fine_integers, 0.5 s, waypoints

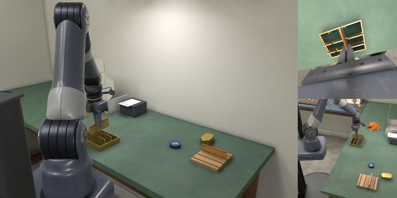R 475 137 916, 8 -3 -100, -36 -93 0, 3. Base. Camera -490 -441 1412, 89 31 -32, 33 -94 0
47549,13661,91616,30723,-5673,1242,335,0,0,0

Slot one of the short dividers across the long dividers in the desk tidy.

47426,13406,90816,30723,-5668,1252,50,-2,9,-1
